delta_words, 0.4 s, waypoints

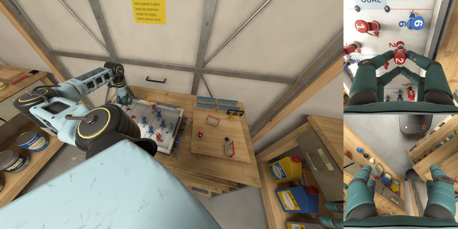R 367 313 -57, 0 100 0, -60 0 80, 112, tips 19 -66 131, 19 66 131, -19 66 131, -19 -66 131. L -278 506 523, 0 100 0, 30 0 95, 19, tips 19 16 129, 19 -19 130, -19 -5 127, -19 5 127. Base. Head 53 50. Camera 602, 0 77 64, 100 0 0

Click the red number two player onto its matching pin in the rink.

R right 0 L down 6 tipnear 2 close 15t500471485i500545468m500531475r500469475 B500500500 E499500
